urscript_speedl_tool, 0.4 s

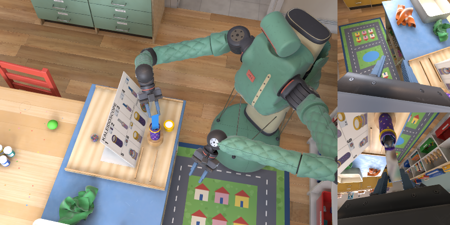R -46 1450 825, 22 74 -64, 95 0 33, 34. L 149 1477 518, -39 76 -52, -76 6 65, 44. Base. Camera 1744, 1 87 50, 100 -2 0

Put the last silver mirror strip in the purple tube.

speedl(in_tool([0.026, 0.000, 0.030, 0.00, 0.00, 0.00]), a=5) # right
rq_move(190) # right
speedl(in_tool([0.000, 0.000, 0.000, 0.00, 0.00, 0.00]), a=5) # left
rq_move(153) # left
set_base([0.000, 0.000, 0.000])
